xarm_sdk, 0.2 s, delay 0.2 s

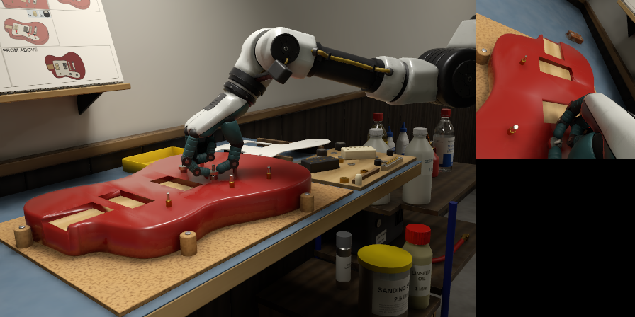R 625 -227 54, 0 0 -100, 100 10 0, 3, tips 16 34 106, 19 59 108, 7 45 69, -10 41 63, -22 41 56. Base. Camera 736 479 258, -21 -95 -24, -97 22 -4
arm.set_servo_cartesian([625.4, -226.9, 54.0, -180.0, 0.1, 95.5])
arm.set_gripper_position(29)
arm.move_thumb(16.3, 33.8, 106.3)
arm.move_index(19.1, 59.4, 108.1)
arm.move_middle(6.6, 44.8, 69.4)
arm.move_ring(-9.8, 40.6, 62.5)
arm.move_little(-21.5, 40.6, 56.4)
base.move(0.0, 0.0, 0.0)

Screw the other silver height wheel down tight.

arm.set_servo_cartesian([626.3, -226.6, 53.2, -180.0, 0.0, 95.5])
arm.set_gripper_position(80)
arm.move_thumb(18.8, 30.1, 106.2)
arm.move_index(17.4, 64.5, 108.0)
arm.move_middle(6.5, 44.8, 69.5)
arm.move_ring(-9.9, 40.6, 62.3)
arm.move_little(-21.3, 40.6, 56.0)
base.move(0.2, 0.1, 0.0)
